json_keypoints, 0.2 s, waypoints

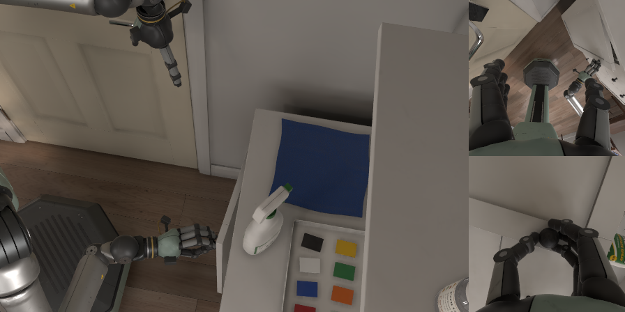R 469 -382 675, 87 -45 -17, 29 21 93, 28, tips 0 -20 145, 23 11 144, 0 25 147, -23 12 144. L 564 -45 1082, 0 0 -100, 0 -100 0, 126, tips 0 76 145, 23 -74 147, 0 -74 147, -23 -74 147. Camera 281 -705 2060, 26 33 -91, 82 -58 3
{"right": {"points": [363.8, -327.7, 696.0, 461.7, -387.2, 652.9, 475.7, -377.3, 697.6], "thumb": [0.0, -20.3, 144.6], "index": [23.0, 10.9, 144.4], "middle": [0.0, 25.2, 146.9], "ring": [-23.0, 12.5, 144.4]}, "left": {"points": [563.8, -45.5, 1202.4, 563.5, -118.1, 1082.1, 563.6, 28.0, 1082.6], "thumb": [0.0, 75.7, 144.9], "index": [23.0, -74.1, 146.5], "middle": [0.0, -74.1, 146.5], "ring": [-23.0, -74.1, 146.5]}}

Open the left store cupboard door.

{"right": {"points": [344.7, -279.8, 700.2, 441.6, -341.7, 661.9, 451.8, -336.0, 692.9], "thumb": [0.0, -5.9, 139.1], "index": [23.0, 11.9, 144.4], "middle": [0.0, 10.5, 143.4], "ring": [-23.0, 12.5, 144.5]}, "left": {"points": [563.0, -43.5, 1202.4, 562.9, -116.4, 1082.3, 562.8, 29.7, 1082.5]}}
